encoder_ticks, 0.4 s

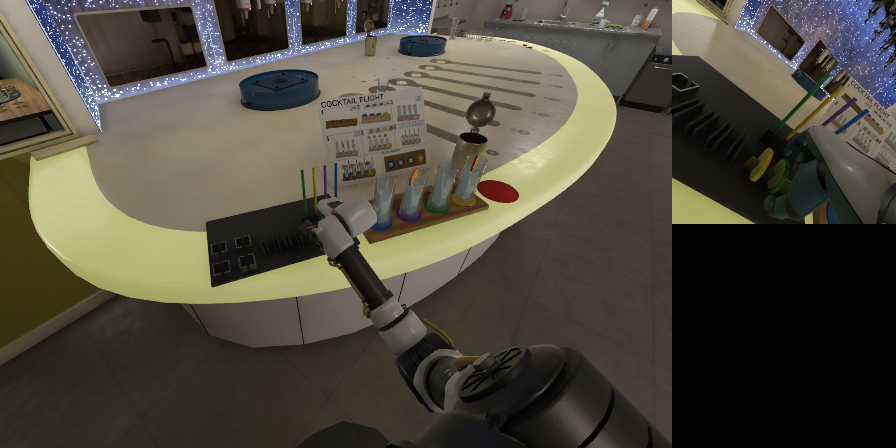R joints 16 21 102 6 -67 18, 556 -371 52, 25 -7 -97, 94 -23 26, 42, tips 15 8 125, 15 85 126, 7 44 74, -10 40 66, -21 39 59. Torso joints 405. Base. Head -35 41. Camera 64 -53 595, 60 -43 -67, -58 -81 0
2234,2282,3209,2118,1282,2251,42,15,8,125,15,85,126,7,44,74,-10,40,66,-21,39,59,405,0,0,2048,1644,2519

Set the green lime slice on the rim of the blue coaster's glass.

2229,2281,3205,2116,1290,2251,42,15,8,124,15,85,126,7,44,74,-10,40,66,-21,39,59,405,0,0,2048,1646,2518
